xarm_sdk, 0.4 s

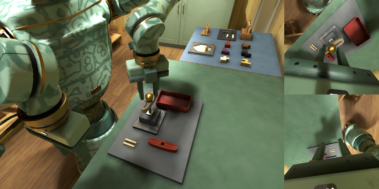R 477 -283 1044, 0 0 -100, -97 -23 0, 44. L 469 -12 1003, 0 0 -100, 64 77 0, 34. Base. Camera 715 -331 1368, -48 56 -67, 79 60 -6
right.set_servo_cartesian([477.2, -282.9, 1044.5, -179.9, 0.3, -76.8])
right.set_gripper_position(339)
left.set_servo_cartesian([468.9, -12.2, 1003.2, 179.9, 0.1, 140.5])
left.set_gripper_position(263)
base.move(0.0, 0.0, 0.0)

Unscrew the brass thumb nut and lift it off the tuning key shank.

right.set_servo_cartesian([477.3, -282.6, 1044.8, -180.0, 0.3, -76.8])
left.set_servo_cartesian([469.9, -12.3, 1002.5, 179.7, -0.1, 84.4])
